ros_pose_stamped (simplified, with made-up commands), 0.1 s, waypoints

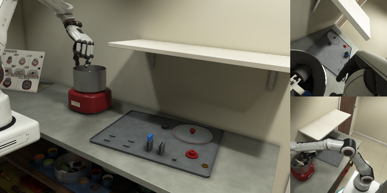R 611 128 1094, -15 2 -99, 9 -100 -3, 20, tips 21 37 176, 21 96 178, 9 62 106, -14 57 94, -30 56 84. Base. Camera -279 -826 1355, 81 49 -32, 54 -84 5
pose: {position: {x: 0.6113, y: 0.1282, z: 1.0939}, orientation: {x: -0.996, y: -0.045, z: 0.076, w: 0.013}}
gripper: {position: 0.0200}
thumb: {thumb_x: 0.0210, thumb_y: 0.0374, thumb_z: 0.1764}
index: {index_x: 0.0213, index_y: 0.0958, index_z: 0.1784}
middle: {middle_x: 0.0093, middle_y: 0.0617, middle_z: 0.1060}
ring: {ring_x: -0.0143, ring_y: 0.0571, ring_z: 0.0937}
little: {little_x: -0.0304, little_y: 0.0559, little_z: 0.0842}
base: {forward: 0.0000, left: 0.0000, turn_left: 0.000}

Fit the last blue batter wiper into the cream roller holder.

pose: {position: {x: 0.5773, y: 0.0865, z: 1.0976}, orientation: {x: -0.995, y: -0.050, z: 0.081, w: 0.025}}
gripper: {position: 0.0199}
thumb: {thumb_x: 0.0212, thumb_y: 0.0375, thumb_z: 0.1764}
index: {index_x: 0.0212, index_y: 0.0953, index_z: 0.1783}
middle: {middle_x: 0.0092, middle_y: 0.0616, middle_z: 0.1058}
ring: {ring_x: -0.0144, ring_y: 0.0571, ring_z: 0.0936}
little: {little_x: -0.0300, little_y: 0.0561, little_z: 0.0841}
base: {forward: 0.0004, left: 0.0004, turn_left: 0.000}
